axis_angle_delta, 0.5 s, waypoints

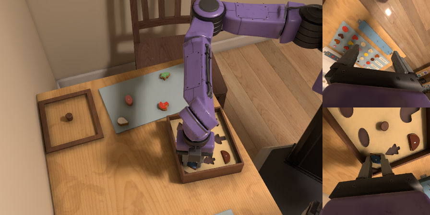R 504 -339 850, 0 0 -100, -52 85 0, 28. L 581 4 1028, 0 0 -100, 0 100 0, 94. Base. Camera 921 -141 1694, -49 -36 -80, -59 80 0

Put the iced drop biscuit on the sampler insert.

right position: 0.0 -3.5 3.7; rotation: 0.00 -0.01 -1.00 16.8
left position: 0.0 0.0 0.0
base: 0.0 0.0 0.0
